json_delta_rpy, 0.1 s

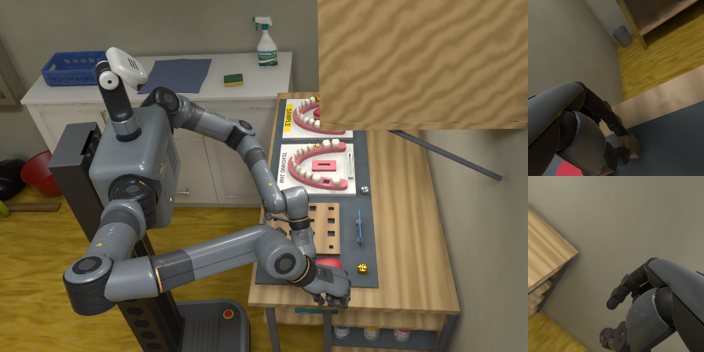R 540 -429 330, 0 -1 -100, 100 -1 0, 13, tips 17 26 123, 25 66 125, 6 44 75, -13 40 67. L 483 -138 48, 0 -1 -100, -18 98 -1, 3, tips 16 -32 123, 25 -59 125, 6 -44 72, -13 -40 64. Camera 473 -1008 1270, -6 73 -69, 100 -1 -9

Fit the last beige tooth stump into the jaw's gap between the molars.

{"right": {"grip": 0.14}, "left": {"position": {"x": 0.2, "y": 0.4, "z": 8.0}, "grip": 0.00, "middle": {"middle_x": 0.0, "middle_y": 0.0, "middle_z": -1.3}, "ring": {"ring_x": 0.0, "ring_y": 0.0, "ring_z": -1.3}}}
